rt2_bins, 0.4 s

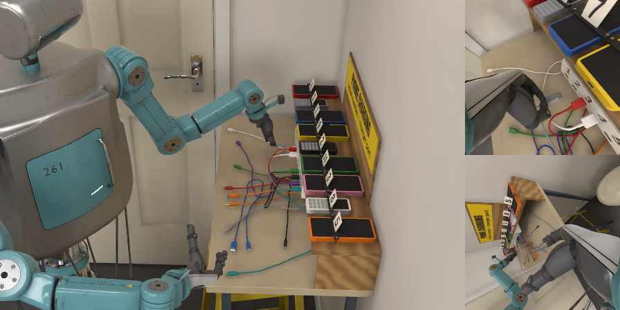R 433 125 201, -59 78 21, 35 48 -80, 96, tips 15 -12 123, 21 106 124, 4 106 125. L 184 694 74, 54 -7 -84, 59 -68 44, 0, tips 17 -38 107, 19 -52 109, 6 -45 62. Base. Camera 1093 -535 1072, -55 62 -56, 75 67 0

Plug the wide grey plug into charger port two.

0 128 128 128 128 128 128 0 128 128 128 128 128 128 128 128 128 139 137 131 121 140 130 255 128 128 128 128 128 128 128 128 128 128 128 128
